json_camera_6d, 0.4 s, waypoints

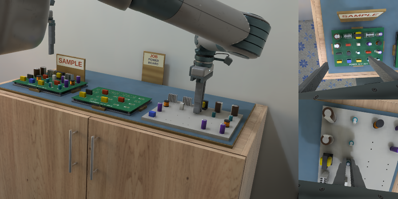R 180 36 1256, -8 95 31, -42 25 -87, 13. L -474 -213 1429, -8 95 31, 94 18 -30, 128. Base. Camera 446, 8 -95 -31
{"right": {"position": [0.180, 0.036, 1.256], "rotation": [0.903, 0.198, -0.381, -0.422, 0.245, -0.873], "gripper": 0.013}, "left": {"position": [-0.474, -0.213, 1.429], "rotation": [0.334, -0.265, 0.905, 0.939, 0.175, -0.295], "gripper": 0.128}, "base": [0.000, 0.000, 0.000]}

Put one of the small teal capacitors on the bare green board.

{"right": {"position": [0.181, 0.011, 1.248], "rotation": [0.903, 0.199, -0.380, -0.421, 0.246, -0.873], "gripper": 0.009}, "left": {"position": [-0.474, -0.213, 1.429], "rotation": [0.334, -0.265, 0.905, 0.939, 0.175, -0.295], "gripper": 0.128}, "base": [0.000, 0.000, 0.000]}
